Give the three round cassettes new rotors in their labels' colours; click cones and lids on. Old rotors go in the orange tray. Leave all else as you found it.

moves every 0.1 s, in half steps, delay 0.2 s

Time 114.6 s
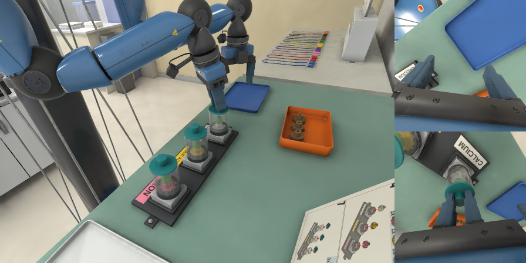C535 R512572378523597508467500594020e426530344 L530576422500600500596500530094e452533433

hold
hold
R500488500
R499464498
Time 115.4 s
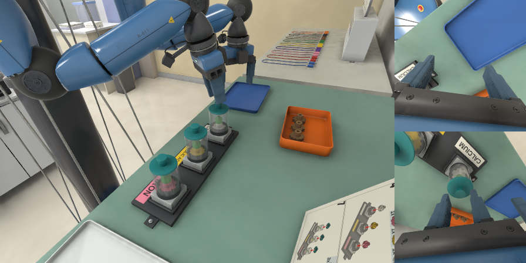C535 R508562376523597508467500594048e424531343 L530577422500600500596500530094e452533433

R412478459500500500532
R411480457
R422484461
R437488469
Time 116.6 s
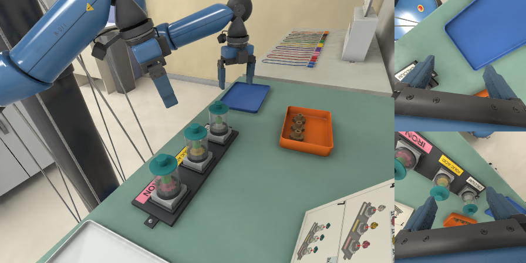C535 R479554362523597508467500594094e399533333 L530576422500600500596500530094e452533433

hold
hold
hold
hold
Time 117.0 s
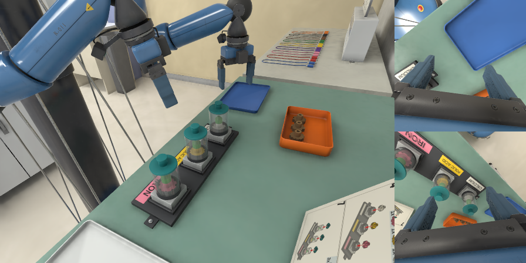C535 R479554362523597508467500594094e399533333 L530576422500600500596500530094e452533433

hold
hold
hold
hold
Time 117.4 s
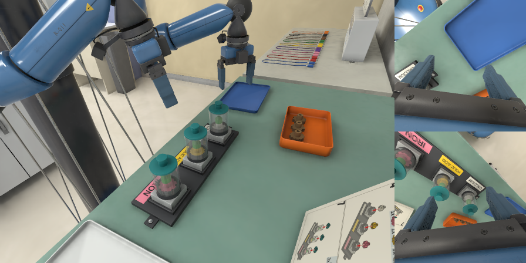C535 R479554362523597508467500594094e399533333 L530576422500600500596500530094e452533433

done
